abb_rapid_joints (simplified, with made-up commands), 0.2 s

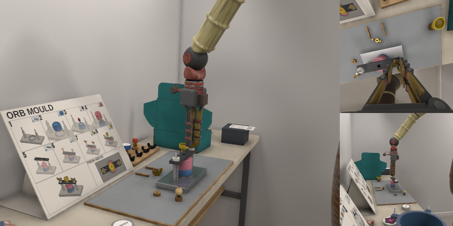R joints -8 43 30 71 0 36 167, 689 92 952, 1 0 -100, 35 -94 0, 21. Torso joints 417. Camera -197 811 1259, 80 -57 -19, -57 -82 4
MoveAbsJ [-7.9,42.7,29.5,71.3,-0.2,35.8,167.5], v10, fine, tool0;
g_MoveTo 21.0;
Set_torso [417.3];

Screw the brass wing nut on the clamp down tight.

MoveAbsJ [-8.0,42.8,29.5,71.2,-0.3,35.9,166.6], v10, fine, tool0;
g_MoveTo 50.0;
